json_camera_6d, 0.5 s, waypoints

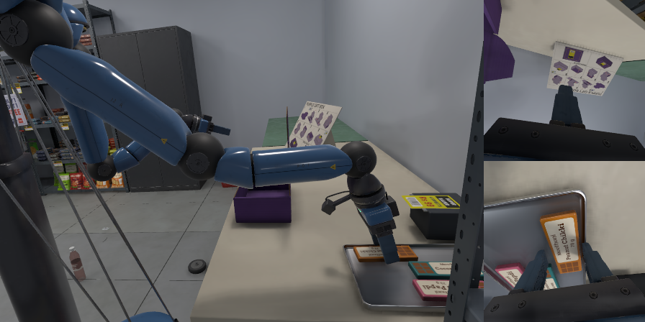R 322 196 626, 39 89 24, 9 -29 95, 58. L -63 -124 1173, 93 21 32, -26 -25 93, 0. Base. Camera 1222, -9 -95 -28
{"right": {"position": [0.322, 0.196, 0.626], "rotation": [-0.918, 0.344, 0.196, 0.093, -0.293, 0.951], "gripper": 0.058}, "left": {"position": [-0.063, -0.124, 1.173], "rotation": [-0.274, 0.945, 0.179, -0.262, -0.252, 0.932], "gripper": 0.000}, "base": [0.000, 0.000, 0.000]}

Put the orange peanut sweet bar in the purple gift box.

{"right": {"position": [0.322, 0.201, 0.628], "rotation": [-0.921, 0.338, 0.196, 0.096, -0.289, 0.952], "gripper": 0.048}, "left": {"position": [-0.061, -0.123, 1.173], "rotation": [-0.273, 0.945, 0.180, -0.265, -0.253, 0.930], "gripper": 0.000}, "base": [0.000, 0.000, 0.001]}
